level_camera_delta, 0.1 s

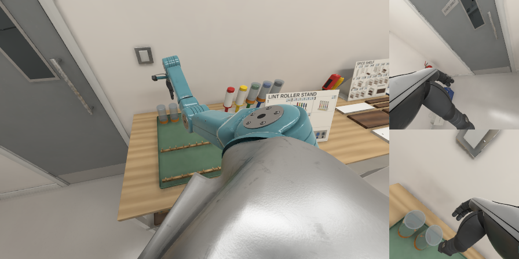R -136 405 694, 0 100 -1, -21 1 98, 68, tips 15 5 125, 21 89 125, 4 89 125. L -536 91 -141, 0 100 0, 85 0 -53, 96, tips 15 12 123, 21 -106 124, 4 -106 125. Base. Head -58 46. Camera 619, 0 72 70, 100 0 0

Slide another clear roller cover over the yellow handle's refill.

R495535499501494501501t500500500i500500500m500500500 L500500500 B500500500
